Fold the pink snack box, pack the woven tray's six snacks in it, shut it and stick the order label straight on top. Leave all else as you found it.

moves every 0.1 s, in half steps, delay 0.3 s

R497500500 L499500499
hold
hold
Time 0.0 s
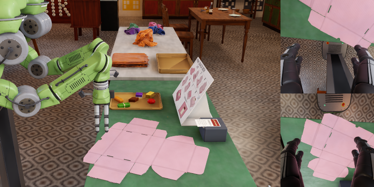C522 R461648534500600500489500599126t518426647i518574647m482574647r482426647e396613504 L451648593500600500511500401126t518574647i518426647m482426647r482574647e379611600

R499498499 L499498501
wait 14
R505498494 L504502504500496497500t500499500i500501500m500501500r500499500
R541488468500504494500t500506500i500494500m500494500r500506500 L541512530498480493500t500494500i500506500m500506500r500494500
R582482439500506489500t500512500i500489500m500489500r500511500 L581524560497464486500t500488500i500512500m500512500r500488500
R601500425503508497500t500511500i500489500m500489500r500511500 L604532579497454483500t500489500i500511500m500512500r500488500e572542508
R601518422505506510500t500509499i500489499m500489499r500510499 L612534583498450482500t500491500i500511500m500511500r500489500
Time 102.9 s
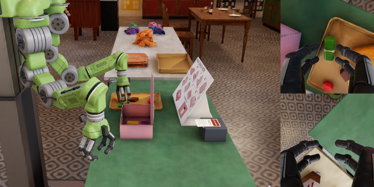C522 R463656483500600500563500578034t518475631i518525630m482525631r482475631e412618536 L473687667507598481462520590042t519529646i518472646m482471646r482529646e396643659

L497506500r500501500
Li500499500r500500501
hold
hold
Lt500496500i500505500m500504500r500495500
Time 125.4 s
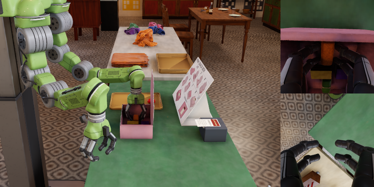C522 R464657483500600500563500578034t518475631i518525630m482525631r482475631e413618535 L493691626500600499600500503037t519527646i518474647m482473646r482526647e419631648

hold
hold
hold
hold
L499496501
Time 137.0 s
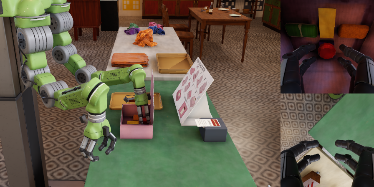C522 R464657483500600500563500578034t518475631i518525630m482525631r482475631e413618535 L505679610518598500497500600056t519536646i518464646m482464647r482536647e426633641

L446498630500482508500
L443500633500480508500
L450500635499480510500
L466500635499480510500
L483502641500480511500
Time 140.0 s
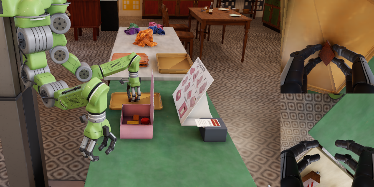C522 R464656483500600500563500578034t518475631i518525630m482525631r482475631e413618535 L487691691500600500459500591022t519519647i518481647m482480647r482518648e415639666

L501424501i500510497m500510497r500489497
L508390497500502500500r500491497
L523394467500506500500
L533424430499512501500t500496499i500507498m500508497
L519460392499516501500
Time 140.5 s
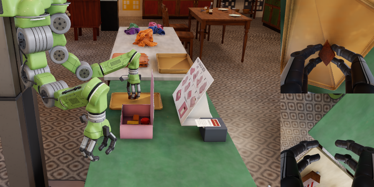C522 R464656483500600500563500578034t518475631i518525630m482525631r482475631e413618535 L487680691501600500459500591019t519517646i518482646m482481647r482517647e417634666

L499484373500518500500
L490498362500518500500
L496498361500518500500
L500498360499518501500
L501498361497520500500
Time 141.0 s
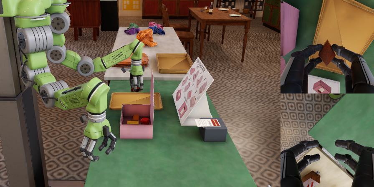C522 R464657483500600500563500578034t518475631i518525630m482525631r482475631e413618535 L491667667500600500470500595019t519517647i518482646m482482647r482517647e418630659

L498500361497520500500
L494500363497520500500
L490498362497520500500
L489498372497518500500
L492498418499512499500
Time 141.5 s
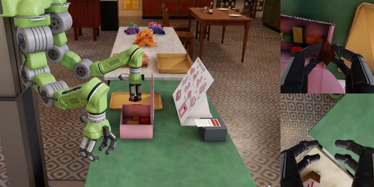C522 R464657483500600500563500578034t518475631i518525630m482525631r482475631e413618535 L491667631500600501487499599019t519517647i518482646m482482647r482517647e421630647

L496496469
hold
L499498504496500499500
Le493470504
Le493468502
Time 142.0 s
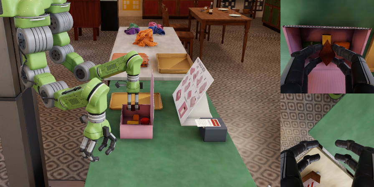C522 R464657483500600500563500577034t518475631i518525630m482525631r482475631e413618535 L490667609500600501497499600019t519517647i518482646m482482647r482517647e424630640

hold
hold
L497526503
L499552504e494520503
L499564504
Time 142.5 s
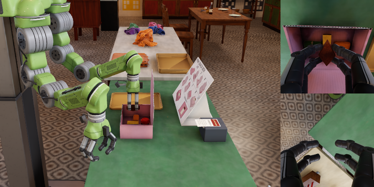C522 R464657483500600500563500578034t518475631i518525630m482525631r482475631e413618535 L490667609500600499497501600019t519517647i518482646m482482647r482517647e424630641

L499560501500500500500
L499550501
L499534501
L499518501
L497510503
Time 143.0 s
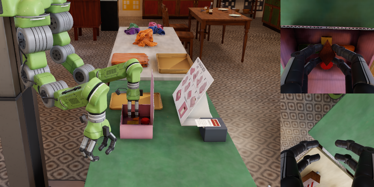C522 R464657483500600500563500578034t518475631i518525630m482525631r482475631e413618535 L490680610499600500497500600019t519517647i518482646m482482647r482517647e422636641

hold
L499502501
L499500501
hold
Lt499495498m500507498
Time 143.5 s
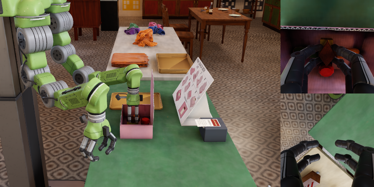C522 R464657483500600500563500577034t518475631i518525630m482525631r482475631e413618535 L490684610500600500497500600019t519517647i518482646m482482647r482517647e421637642

hold
hold
L497496503
hold
hold
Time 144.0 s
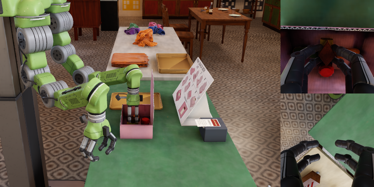C522 R464657483500600500563500578034t518475631i518525630m482525631r482475631e413618535 L490684610500600500497500600019t518517646i518482646m482481647r482517647e421637642

hold
L499500501t500498499i500504499m500504499r500496499
Lt501500500i500501500m500501500r500499500
Lt500501500i500499500m500499500r500501500
Lt500502500i500498500m500498500r500501500
Lt499502500i500498500m500498500r500502500
Lt500503500i500497500m500497500r500503500
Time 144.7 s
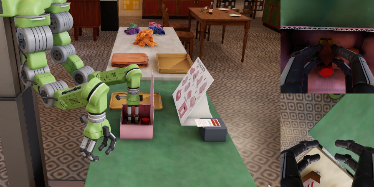C522 R464657483500600500563500578034t518475631i518525630m482525631r482475631e413618535 L490684610500600500497500600021t519518646i518481647m482481647r482518647e421637642

Lt500508500i500492499m500492499r500510499
Lt500512500i500488500m500489499r500513499
Li500491500
hold
Li500498500m500498500
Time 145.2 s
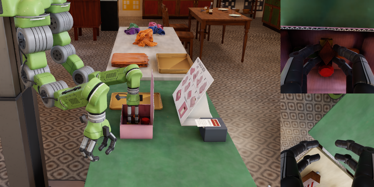C522 R464657483500600500563500578034t518475631i518525630m482525631r482475631e413618535 L490684610500600500497500600033t518524647i518475646m482475647r482524647e421637642

hold
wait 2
L499496501
L499490501
L499470501
L496444502
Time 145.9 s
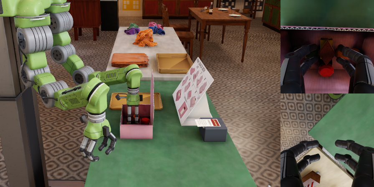C522 R464657483500600500563500578034t518475631i518525630m482525631r482475631e413618535 L490684610500600500497500600048t518532647i518468647m482468646r482533646e421637642

L497418503
L499402501
L499416501
L499454501
Le497476500
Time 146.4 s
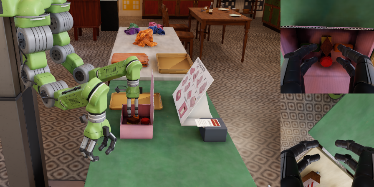C522 R464657483500600500563500577034t518475631i518525630m482525631r482475631e413618535 L490669610500600500497500600048t518532647i518468647m482468646r482533646e423631641

L499498501
hold
hold
Rt500498501i500502502m500502502r500498502
Rt500489509i500512510m500512510r500488510
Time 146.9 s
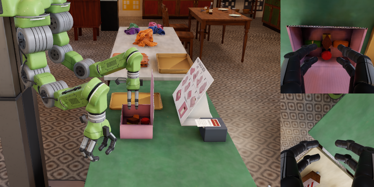C522 R464657483500600500563500578034t518475631i518525630m482525631r482475631e413618535 L490663610500600500497500600048t518532647i518468647m482468646r482533646e424626641

Rt500473516i500530517m500530517r500470517
Rt500459514i500537514m500537514r500463514
Ri500532506m500532506r500468506
Rt500479500i500522500m500522500r500479500
Rt500491499
Rt500495498m500505499
Rt500498499
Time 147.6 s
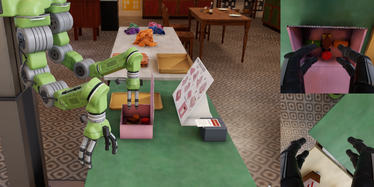C522 R464657483500600500563500578118t518433648i518566648m482566648r482433648e413618535 L490663610500600500497500600048t518532647i518468647m482468646r482533646e424626641

R515498517500486494500t500508500i500494500m500494500r500505500 L500502506505508489500t500495500i500505500m500505500r500495500
R545498542500464486500t500513500i500488500m500489500r500511500 L509506511513522468500
R567496563498446479500t500512500i500489500m500489500r500511500 L512512517518532454500t500495500i500505500r500495500
R576496571498438476500t500508499i500490499m500490499r500510499 L513514518521536448500t500495500i500505500m500504500r500495500
R574494573499438475500t500505499i500490499m500490499r500510499e505506518 L510504518520536450500t500498499i500504499
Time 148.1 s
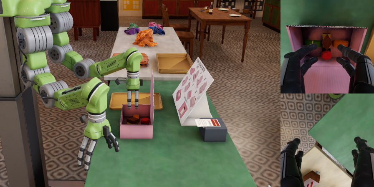C522 R467657485503600500558498582124t518431647i518570647m482570647r482430647e413620537 L490663610505600502501498600044t518530647i518470647m482470646r482531646e421629641

R573494571499438475500t500504500i500489500m500490500r500510500 L508484515513536454500t500490497i500514496m500514496r500486496
R561492579498438479500t500505500i500488500m500488500r500511500 L499446516503534465500t500499500i500502500m500501500r500498500
R541486591495436482500t500507500i500488500m500488500r500512500 L491402516489532476500t500493499i500509498m500509498r500491498
R524482597492434485500t500508500i500488500m500489500r500511500 L486372515481532485500t500504502i500494502m500495502r500505502
R519478600492434485500t500508500i500488500m500488500r500512500 L483364515480532489500
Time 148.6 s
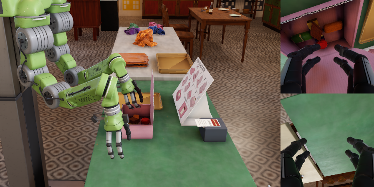C522 R486656503521598505506493600094t518443646i518553647m482553647r482447647e415622542 L495663614547588507527478594024t518521645i518481645m482480645r482520645e405640647

R519480600491436486500t500508500i500488500m500488500r500512500 L483364515480530492500i500494502
R519482600491436486500t500508500i500488500m500488500r500512500 L483364515480530492500
R520484598493436488500t500509500i500488500m500488500r500512500 L489370512483532492500
R521482594495436487500t500511500i500489500m500488500r500512500 L496388510491534495500
R531490581503436491500t500512500i500495500m500494500r500505500 L513422507507538501500
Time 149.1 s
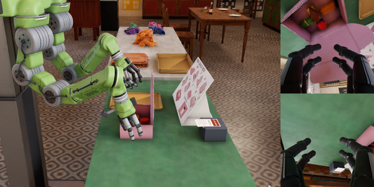C522 R493651528528595513450503587063t518456646i518535647m482535647r482464647e411623549 L492630617556580479550487586031t518524647i518477647m482476646r482523646e407633650

R544504558511438497500t500512500i500496500m500495500r500505500 L535464503527542506500
R557514542518438501500i500499500m500499500r500501500 L551496498543544510500
R561518535521438504500t500502499i500492498m500492498r500508498 L555506497548546510500
R560518532520436505500t500501500i500499500m500499500r500501500 L554506495548546510500
R558516535521438504500t500502500i500498500m500498500r500502500 L552506497547544508500
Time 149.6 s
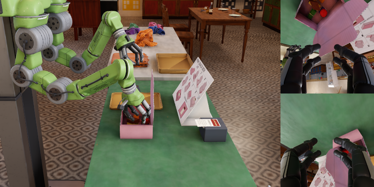C522 R502650549523593529412507546035t518473647i518523647m482523647r482476647e421619549 L495610619546583467576483563032t518524647i518476647m482476646r482524647e420615649

R545510528517452502500t500507499i500494498m500494498r500506498 L551506498548544507500
R522502515508476500500t500503500i500502500m500502500r500499500 L551506498548546507500
L538504497538536506500
L517500499521518501500
Ri500502501
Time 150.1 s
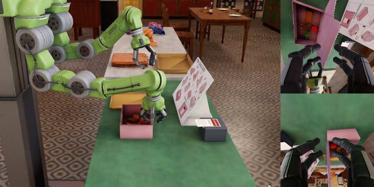C522 R516654557498587550400499498024t518478646i518518645m482518645r482482645e442609545 L510613618528596491595474518032t518524647i518476647m482476646r482524647e432595642

hold
hold
hold
hold
L500502500
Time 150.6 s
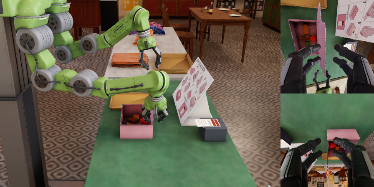C522 R515654557499587550400500497029t518478646i518522647m482522646r482479646e442610545 L513613618526597501597474502032t518524647i518476647m482476646r482524647e434592640

hold
hold
hold
hold
L497526503t500497500i500503500m500502500r500497500
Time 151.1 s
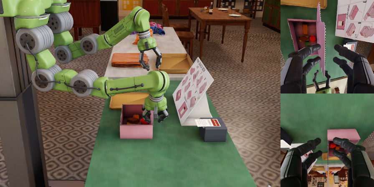C522 R516654557499587550400500498029t518478646i518522647m482522646r482479646e442610545 L514614618526597501597474502032t518524647i518476647m482476646r482524647e434592640

L496550502t500495500i500506500m500505500r500495500
L496556502t500495500
L496542502t500495500i500506500m500505500r500495500
L497528503t500495500i500506500m500505500r500495500
L499514501t500495500i500506500m500505500r500495500
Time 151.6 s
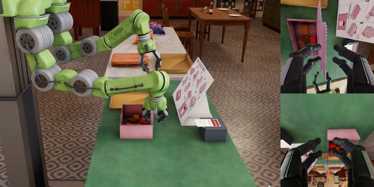C522 R516654557499587550400500498029t518478646i518522647m482522646r482479646e442610545 L513620618526597501597474503025t518520647i518480647m482479646r482521647e433598641

Lt500495500i500506500m500505500r500495500
L497500500t500495500i500506500m500505500r500495500
Lt500495500i500506500m500505500r500495500
Lt500495500i500506500m500505500r500495500
L497498503t500495500i500505500m500505500r500495500
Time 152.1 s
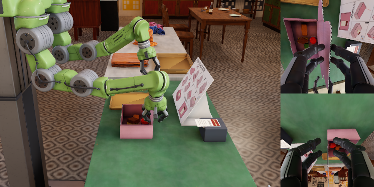C522 R516654557499587550400500498029t518478646i518522647m482522646r482479646e442610545 L514626618526597501597474503009t518513647i518488647m482486646r482514647e433601641

L496500502499500499500t500500499i500501499m500505500r500495500
L487502502500500489500t500500499m500505500r500499500
L479504502501500476500t500494497i500509496m500505497r500493497
L472510501501500458500t500486495i500518492m500513493r500484492
L469518501502500442500t500481491i500525487m500520488r500475486
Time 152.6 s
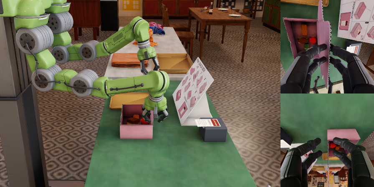C522 R516654557499587550400500498029t518478646i518522647m482522646r482479646e442610545 L513626618527596500596473503002t518509647i518492647m482492647r482509648e431603641

L469526501502500433500t500481490m500521488r500475485
L473534502502500431500t500481490i500524487m500520489
L479544502502500431500m500519490
L483554503502500433500i500525487m500521489r500475486
L486558503501500441500
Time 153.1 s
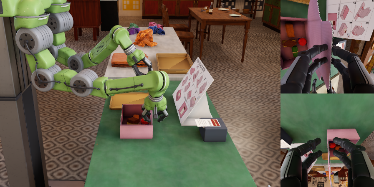C522 R515654557499587550400500498029t518478646i518522647m482522646r482479646e442610545 L508627618567574502574433502000t518508647i518494646m482495645r482509647e406627647

L487556502500500448500
L490544502500502459500
L493534502500502470500
L496520502502502483500t500482491i500525485m500522487r500476488
hold
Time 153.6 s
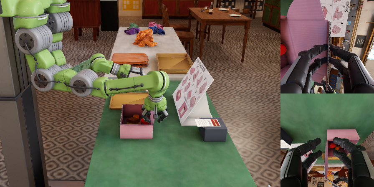C522 R516654557499587550400500498029t518478646i518522647m482522646r482479646e442610545 L504636618595530503530405502000t518508647i518495647m482495645r482508646e385641660

L499508501500500500500
hold
hold
R498498514 L499492504499500518500t500486493i500521488m500518490r500481491
R497498524 L499476504500500535500t500494498i500509496m500507497r500492497
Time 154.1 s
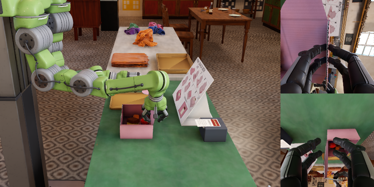C522 R516654557499587550400500498029t518478646i518522647m482522646r482479646e442610545 L504638618598519503519402501000t518508646i518495647m482494646r482508646e383642662

R496498521 L496464504499500548500t500501500i500499500m500499500r500501500
L490458502499500554500t500501500i500499500m500499500r500501500
L483448501499500554500t500502500i500499500m500499500r500502500
L476442499499502548500t500502500i500498500m500498500r500502500
L469440498498502537500t500505499i500495499m500495499r500505499
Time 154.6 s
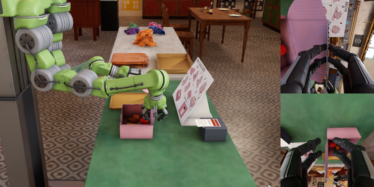C522 R515654561499587550400500498029t518478646i518522647m482522646r482479646e441610546 L503634618590543503543410502000t518509647i518493647m482493646r482509647e391637656

L465446508498498526500t500510500i500487499m500489500r500510500
L469472551492490526500t500510499i500487499m500488500r500510500
L478498597487482532500t500507500i500490500
L483512624484478537500m500495501r500504500
L491518626484476540500e530474517
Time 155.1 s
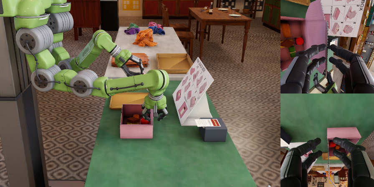C522 R515654561499587550400500498029t518478646i518522647m482522646r482479646e441610546 L496621619571570501570429503016t518517647i518485646m482485646r482516646e401625650

R499500501 L529530607484472537500
L571542583486468536500
L588550567485470533500
L584552557484478532500
L554558545475502523500
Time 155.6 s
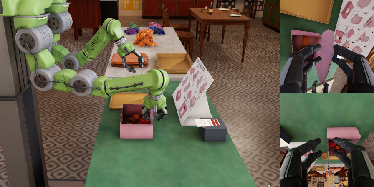C522 R515654561499587550400500498029t518478646i518522647m482522646r482479646e441610546 L497627646545589501586457527028t518522646i518478646m482478647r482522646e412618654

L524560533467528515500
L508562527462540511500
L506562522459542511500
L508566521458544513500
L511564521462542511500
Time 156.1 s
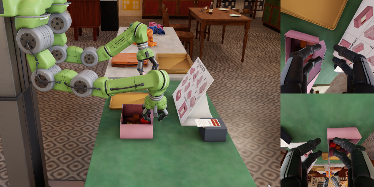C522 R516654561499587550400500498029t518478646i518522647m482522646r482479646e441610546 L511641657521596480594485531028t518522646i518478646m482478647r482522646e429615662

L507542512476526508500
L500518506
hold
L494498500
hold
